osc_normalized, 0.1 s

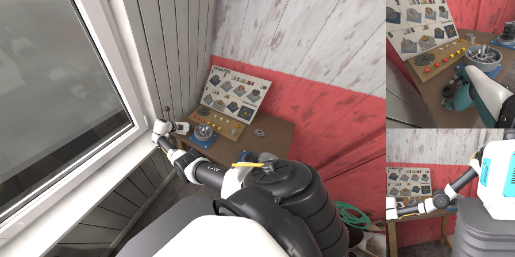R 570 -364 835, 48 -43 -77, -66 -75 1, 28, tips 15 17 125, 15 77 125, 6 43 74, -10 40 66, -21 39 60. Base. Head -36 48. Camera 63 -50 1490, 53 -40 -75, -59 -80 1

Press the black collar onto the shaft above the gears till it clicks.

[0.000, 0.000, 0.000, 0.000, 0.000, 0.000, 0.42, 0.000, 0.000, 0.000, 0.000, 0.000, 0.000, 0.000, 0.000, 0.000, 0.000, 0.000, 0.000, 0.000, 0.000, 0.000, 0.000, 0.000, 0.000, 0.000, 0.000]
